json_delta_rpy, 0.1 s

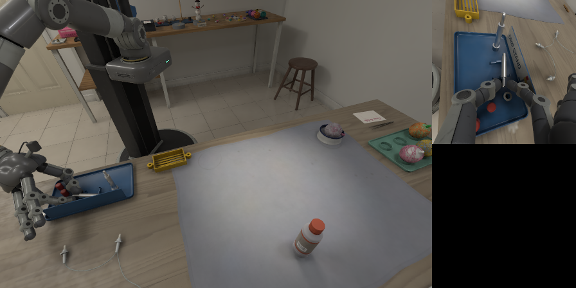R 243 -634 784, 71 12 -70, 38 -89 23, 10, tips 0 -17 176, 30 125 157, 0 16 178, -30 124 157. Base. Camera 770 -785 1273, -27 68 -68, 94 35 -3

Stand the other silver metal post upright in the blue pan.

{"arm": {"position": {"x": 0.1, "y": 0.0, "z": -0.6}, "rotation": {"roll": 0.1, "pitch": -0.3, "yaw": 0.1}}}
